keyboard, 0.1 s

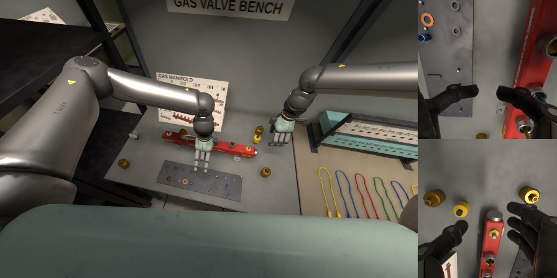R 309 568 378, -1 100 -1, -3 -1 -100, 55, tips 0 -37 144, 23 35 146, 0 36 147, -23 36 147. L -17 624 322, 1 100 1, 22 -1 98, 22, tips 0 21 129, 23 -100 131, 0 -19 130, -23 -98 134. Base. Head 2 57. Camera 747, 0 84 54, 100 0 0

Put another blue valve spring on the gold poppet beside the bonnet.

L> a13 f8 s20 ring 0 -1 -1
